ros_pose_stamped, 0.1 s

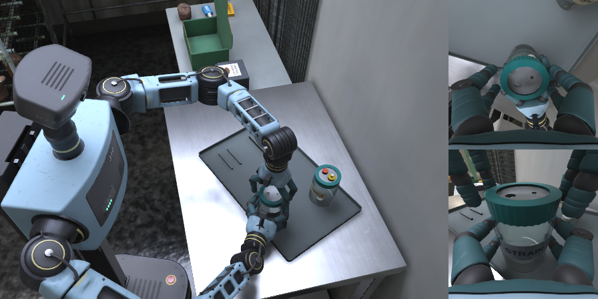R 524 126 64, 24 96 -17, 97 -24 -1, 69, tips 19 -42 130, 19 43 131, -19 44 131, -19 -42 131. L 522 126 125, 0 -1 -100, 88 -47 1, 79, tips 19 48 131, 19 -48 131, -19 -48 131, -19 48 131. Base. Camera 482 -522 1118, -9 62 -78, 99 13 -1
right_pose: {position: {x: 0.5238, y: 0.1257, z: 0.0643}, orientation: {x: -0.606, y: -0.469, z: -0.505, w: 0.398}}
right_gripper: {position: 0.0695}
right_thumb: {thumb_x: 0.0186, thumb_y: -0.0423, thumb_z: 0.1303}
right_index: {index_x: 0.0186, index_y: 0.0434, index_z: 0.1313}
right_middle: {middle_x: -0.0186, middle_y: 0.0436, middle_z: 0.1312}
right_ring: {ring_x: -0.0186, ring_y: -0.0423, ring_z: 0.1312}
left_pose: {position: {x: 0.5223, y: 0.1257, z: 0.1246}, orientation: {x: 0.858, y: 0.513, z: -0.003, w: 0.006}}
left_gripper: {position: 0.0793}
left_thumb: {thumb_x: 0.0187, thumb_y: 0.0476, thumb_z: 0.1311}
left_index: {index_x: 0.0186, index_y: -0.0478, index_z: 0.1310}
left_middle: {middle_x: -0.0186, middle_y: -0.0480, middle_z: 0.1309}
left_ring: {ring_x: -0.0186, ring_y: 0.0479, ring_z: 0.1307}
base: {forward: 0.0000, left: 0.0000, turn_left: 0.000}

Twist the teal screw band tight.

right_pose: {position: {x: 0.5239, y: 0.1255, z: 0.0639}, orientation: {x: -0.605, y: -0.467, z: -0.506, w: 0.399}}
right_gripper: {position: 0.0550}
right_thumb: {thumb_x: 0.0185, thumb_y: 0.0022, thumb_z: 0.1151}
right_index: {index_x: 0.0186, index_y: -0.0214, index_z: 0.0983}
right_middle: {middle_x: -0.0186, middle_y: -0.0224, middle_z: 0.0973}
right_ring: {ring_x: -0.0186, ring_y: 0.0213, ring_z: 0.0983}
left_pose: {position: {x: 0.5226, y: 0.1258, z: 0.1250}, orientation: {x: 0.831, y: 0.557, z: -0.003, w: 0.006}}
left_gripper: {position: 0.0788}
left_thumb: {thumb_x: 0.0186, thumb_y: 0.0481, thumb_z: 0.1312}
left_index: {index_x: 0.0186, index_y: -0.0481, index_z: 0.1309}
left_middle: {middle_x: -0.0186, middle_y: -0.0481, middle_z: 0.1310}
left_ring: {ring_x: -0.0186, ring_y: 0.0480, ring_z: 0.1307}
base: {forward: 0.0000, left: -0.0001, turn_left: 0.000}
